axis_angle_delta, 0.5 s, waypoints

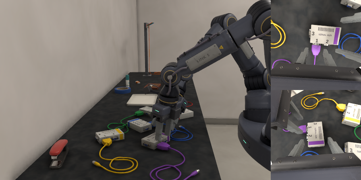R 510 173 61, 35 54 -77, 84 -55 0, 74. L 504 263 59, 15 -9 -98, -54 -84 0, 45. Camera 453 1157 426, 16 -96 -22, -99 -15 -3

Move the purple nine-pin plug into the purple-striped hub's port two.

right position: -0.1 -0.1 -3.0
left position: -0.1 -0.1 -3.0
